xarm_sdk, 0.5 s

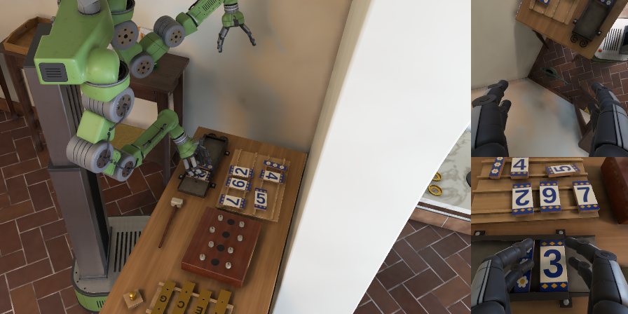R 385 -14 858, 54 -26 -80, -38 -92 4, 48, tips 18 -32 147, 18 32 147, -18 40 148, -18 -34 143. L 548 426 1162, 19 -17 -97, -98 -9 -18, 126, tips 18 74 147, 18 -74 147, -18 -74 147, -18 74 147. Base. Camera 268 -1269 2209, 14 69 -71, 99 -11 8
right.set_servo_cartesian([384.8, -14.3, 857.8, 177.4, -36.8, -21.1])
right.set_gripper_position(327)
right.move_thumb(18.4, -32.4, 146.6)
right.move_index(18.4, 32.1, 146.5)
right.move_middle(-18.4, 39.7, 147.9)
right.move_ring(-18.4, -34.2, 143.1)
left.set_servo_cartesian([547.8, 426.5, 1161.9, -169.7, -10.6, -86.9])
left.set_gripper_position(850)
left.move_thumb(18.4, 74.0, 146.6)
left.move_index(18.4, -74.1, 146.5)
left.move_middle(-18.4, -74.1, 146.5)
left.move_ring(-18.4, 74.1, 146.5)
base.move(0.0, 0.0, 0.0)

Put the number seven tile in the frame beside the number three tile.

right.set_servo_cartesian([438.3, -86.2, 879.4, 178.6, -36.7, -19.8])
right.set_gripper_position(332)
right.move_thumb(18.4, -32.4, 146.3)
right.move_index(18.4, 32.9, 146.8)
right.move_middle(-18.4, 40.7, 146.9)
right.move_ring(-18.4, -30.9, 146.5)
left.set_servo_cartesian([547.4, 426.3, 1162.1, -169.7, -10.6, -86.9])
base.move(-0.1, -0.1, 0.0)
